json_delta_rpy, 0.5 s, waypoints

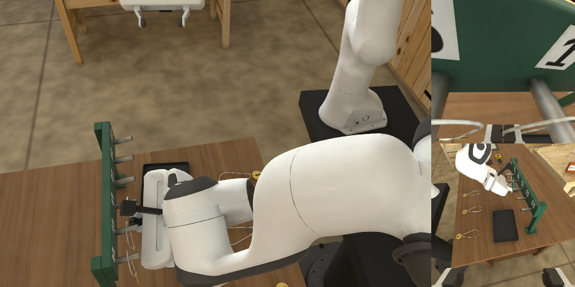R 619 -295 364, 7 80 -60, 99 -11 -2, 80. L 699 107 130, 84 -18 -51, -4 -96 28, 2. Camera 561 531 856, -6 -66 -75, -100 9 0

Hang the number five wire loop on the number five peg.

{"right": {"position": {"x": 0.1, "y": -0.1, "z": 0.0}}, "left": {"position": {"x": -43.1, "y": -31.1, "z": 22.5}, "rotation": {"roll": 0.0, "pitch": -0.1, "yaw": 0.0}, "grip": 0.00}}
